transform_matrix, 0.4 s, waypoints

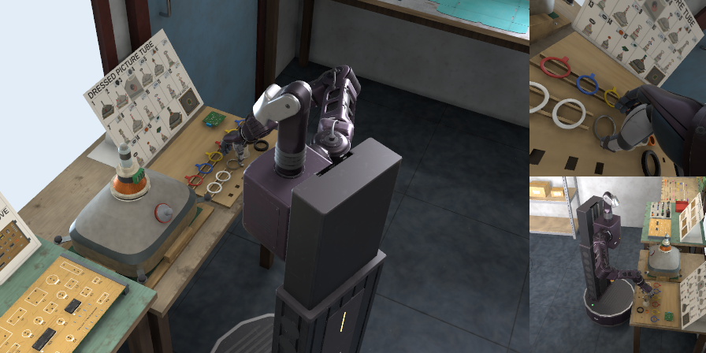R 483 -216 749, 0 0 -100, 100 8 0, 52, tips 13 7 105, 18 72 105, 4 71 105, -10 73 103, -23 70 93. Base. Camera -601 732 2067, 50 -51 -70, -69 -73 3
matrix: -0.081 0.997 -0.001 0.483 0.997 0.081 0.003 -0.216 0.003 -0.001 -1.000 0.749; gripper: 0.052; thumb: 0.013 0.007 0.105; index: 0.018 0.072 0.105; middle: 0.004 0.071 0.105; ring: -0.010 0.073 0.103; little: -0.023 0.070 0.093
base: 0.000 0.000 0.000

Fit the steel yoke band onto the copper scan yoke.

matrix: -0.081 0.997 -0.001 0.482 0.997 0.081 0.003 -0.216 0.003 0.000 -1.000 0.721; thumb: 0.013 0.007 0.104; index: 0.018 0.071 0.105; middle: 0.003 0.072 0.105; ring: -0.010 0.072 0.103; little: -0.023 0.074 0.092
base: 0.000 0.000 -0.001
